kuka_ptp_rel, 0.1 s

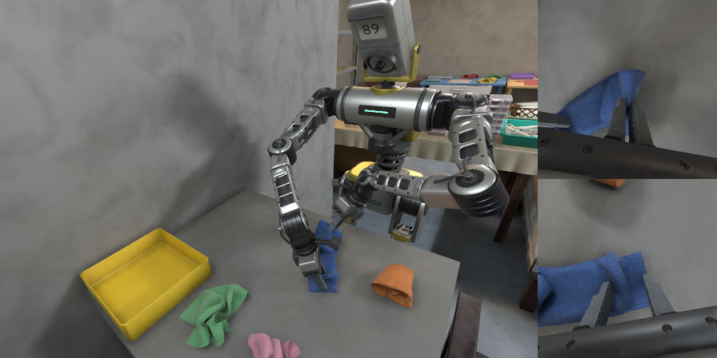R joints 68 3 -93 49 96 -70 -82, 475 36 24, -21 27 -94, 82 57 -2, 44. L joints 73 20 -117 125 25 -64 23, 300 -31 65, 35 -39 -85, -90 12 -42, 6. Torso joints 448. Base. Camera 943 330 637, -63 -63 -45, -68 73 -8

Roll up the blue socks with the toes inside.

R: PTP_REL {A1 -0.02, A2 -1.36, A3 0.05, A4 -2.33, A5 0.27, A6 -0.84, A7 -0.92}
L: GRIP(5.2)
